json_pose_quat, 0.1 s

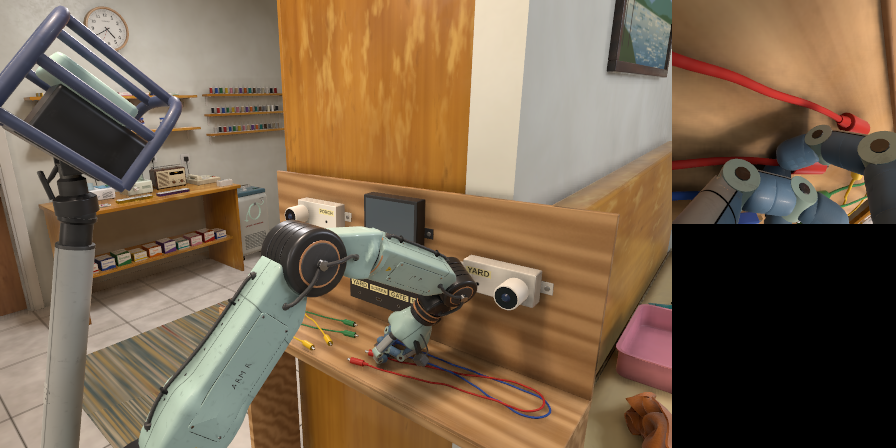R 497 10 841, -19 54 -82, -28 77 57, 14, tips 0 28 102, 8 -1 129, -8 0 129. Base. Camera -190 -503 1393, 71 66 -27, 68 -74 -3
{"arm": {"position": [0.497, 0.010, 0.841], "rotation": [0.048, 0.166, -0.939, -0.296], "gripper": 0.014, "thumb": [0.000, 0.028, 0.102], "index": [0.008, -0.001, 0.129], "middle": [-0.008, 0.000, 0.129]}, "base": [0.000, 0.000, 0.000]}

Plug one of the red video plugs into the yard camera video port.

{"arm": {"position": [0.495, 0.009, 0.846], "gripper": 0.011, "index": [-0.006, -0.001, 0.119], "middle": [0.007, -0.001, 0.119]}}
